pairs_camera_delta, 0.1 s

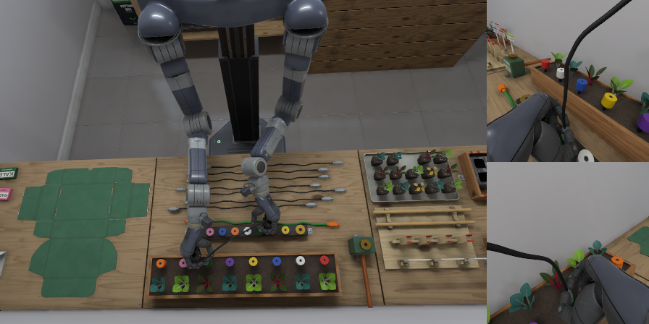R -124 333 970, 48 77 41, -78 59 -20, 0, tips 20 35 106, 19 54 106, 7 45 63, -10 43 56, -22 42 51. L 61 245 1059, -32 83 46, -86 -46 24, 0, tips 19 -35 105, 19 -57 107, 6 -44 72, -10 -41 64, -21 -39 58. Base. Camera 1143, -5 -37 -93

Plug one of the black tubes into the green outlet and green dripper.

R: position x=+2 y=+5 z=+15 rotation rx=+1.2 ry=-0.3 rz=+0.0 grip=+1 thumb thumb_x=-3 thumb_y=+5 thumb_z=-1 index index_x=+0 index_y=-3 index_z=+0 middle middle_x=+0 middle_y=+0 middle_z=+1 ring ring_x=+0 ring_y=+0 ring_z=+0 little little_x=+0 little_y=+0 little_z=+0 | L: position x=+0 y=+3 z=+7 rotation rx=+0.3 ry=+0.0 rz=-0.1 grip=+1 thumb thumb_x=+0 thumb_y=-8 thumb_z=-4 index index_x=+1 index_y=+8 index_z=-5 middle middle_x=+0 middle_y=+0 middle_z=-3 ring ring_x=+0 ring_y=+0 ring_z=-3 little little_x=+1 little_y=+0 little_z=-2 | base forward=+0 left=+0 turn_left=+0.0
